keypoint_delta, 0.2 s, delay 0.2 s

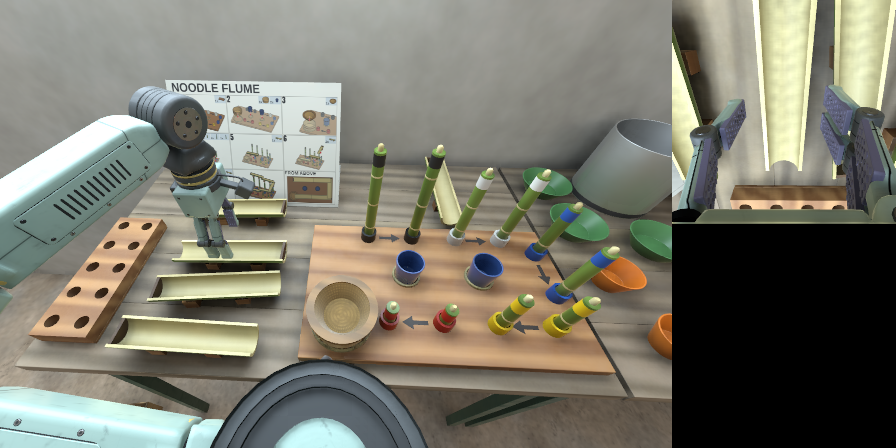R -221 421 348, 0 100 0, -4 0 -100, 70. Base. Head -8 48. Camera 518, 0 74 67, 100 0 0

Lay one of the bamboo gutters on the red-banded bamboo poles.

R501512500498500495499501505 B500500500
